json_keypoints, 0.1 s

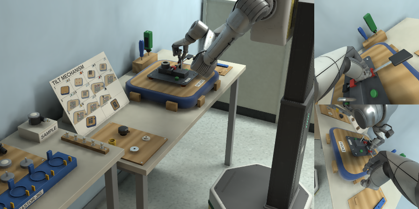R 402 -257 180, 0 1 -100, 76 65 1, 26, tips 15 29 134, 26 72 136, 7 72 135, -11 43 71. L 573 -104 140, 2 -1 -100, -100 -4 -2, 0, tips 17 -41 135, 18 -53 135, 7 -47 71, -11 -45 63. Base. Camera -458 1999 1116, 43 -77 -48, -87 -49 0
{"right": {"points": [401.6, -257.8, 299.9, 384.6, -271.9, 179.7, 419.6, -242.2, 180.1], "thumb": [15.1, 29.5, 134.5], "index": [25.8, 71.6, 135.6], "middle": [6.7, 71.5, 135.3], "ring": [-10.8, 43.3, 71.4]}, "left": {"points": [570.6, -103.1, 260.2, 563.1, -104.6, 140.0, 583.1, -103.8, 140.4], "thumb": [16.9, -41.0, 135.0], "index": [18.4, -53.4, 135.0], "middle": [6.8, -47.2, 71.0], "ring": [-10.7, -44.6, 63.2]}, "base": [0.0, 0.0, 0.000]}

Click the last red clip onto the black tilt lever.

{"right": {"points": [403.8, -258.7, 299.4, 386.4, -272.9, 179.3, 421.9, -242.9, 179.6], "thumb": [15.4, 28.9, 133.9], "index": [25.8, 71.7, 135.7], "middle": [6.7, 71.6, 135.3], "ring": [-10.7, 43.3, 71.5]}, "left": {"points": [571.4, -104.4, 252.9, 561.3, -104.9, 132.9, 581.6, -104.2, 132.9], "thumb": [18.2, -50.8, 132.0], "index": [19.8, -45.4, 131.9], "middle": [6.8, -47.9, 69.6], "ring": [-10.7, -44.8, 62.4]}, "base": [0.1, 0.0, 0.000]}
